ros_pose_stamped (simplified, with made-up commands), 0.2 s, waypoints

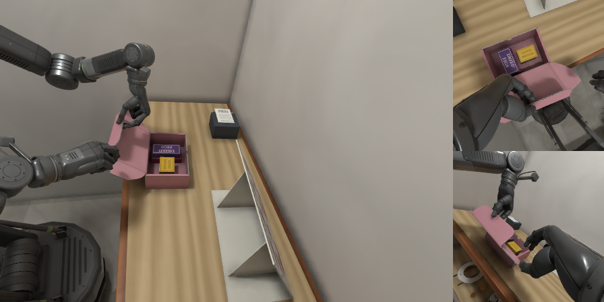R 356 -108 195, 43 36 -83, 80 26 53, 33, tips 15 23 124, 24 71 125, 6 71 125, -10 40 66, -21 39 59. L 423 63 197, -72 -21 -66, -69 16 71, 4, tips 15 -33 125, 25 -52 125, 6 -53 125, -10 -43 56, -22 -42 51. Base. Camera 391 -644 716, 41 64 -65, 91 -38 19
right_pose: {position: {x: 0.3564, y: -0.1080, z: 0.1945}, orientation: {x: 0.537, y: 0.791, z: 0.281, w: 0.082}}
right_gripper: {position: 0.0329}
right_thumb: {thumb_x: 0.0150, thumb_y: 0.0227, thumb_z: 0.1241}
right_index: {index_x: 0.0237, index_y: 0.0708, index_z: 0.1254}
right_middle: {middle_x: 0.0062, middle_y: 0.0705, middle_z: 0.1254}
right_ring: {ring_x: -0.0097, ring_y: 0.0401, ring_z: 0.0659}
right_little: {little_x: -0.0211, little_y: 0.0394, little_z: 0.0591}
left_pose: {position: {x: 0.4226, y: 0.0626, z: 0.1973}, orientation: {x: 0.622, y: -0.664, z: -0.187, w: 0.370}}
left_gripper: {position: 0.0042}
left_thumb: {thumb_x: 0.0151, thumb_y: -0.0334, thumb_z: 0.1250}
left_index: {index_x: 0.0254, index_y: -0.0524, index_z: 0.1254}
left_middle: {middle_x: 0.0062, middle_y: -0.0529, middle_z: 0.1250}
left_ring: {ring_x: -0.0100, ring_y: -0.0429, ring_z: 0.0558}
left_little: {little_x: -0.0218, little_y: -0.0418, little_z: 0.0506}
base: {forward: 0.0000, left: 0.0000, turn_left: 0.000}

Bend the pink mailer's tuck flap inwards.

right_pose: {position: {x: 0.3571, y: -0.1088, z: 0.1938}, orientation: {x: 0.537, y: 0.791, z: 0.282, w: 0.082}}
right_gripper: {position: 0.0325}
right_thumb: {thumb_x: 0.0147, thumb_y: 0.0229, thumb_z: 0.1245}
right_index: {index_x: 0.0237, index_y: 0.0710, index_z: 0.1254}
right_middle: {middle_x: 0.0062, middle_y: 0.0710, middle_z: 0.1255}
right_ring: {ring_x: -0.0098, ring_y: 0.0400, ring_z: 0.0659}
right_little: {little_x: -0.0217, little_y: 0.0394, little_z: 0.0574}
left_pose: {position: {x: 0.4227, y: 0.0626, z: 0.1967}, orientation: {x: 0.623, y: -0.663, z: -0.186, w: 0.371}}
left_gripper: {position: 0.0135}
left_thumb: {thumb_x: 0.0151, thumb_y: -0.0284, thumb_z: 0.1240}
left_index: {index_x: 0.0254, index_y: -0.0634, index_z: 0.1254}
left_middle: {middle_x: 0.0052, middle_y: -0.0629, middle_z: 0.1250}
left_ring: {ring_x: -0.0100, ring_y: -0.0419, ring_z: 0.0598}
left_little: {little_x: -0.0218, little_y: -0.0408, little_z: 0.0536}
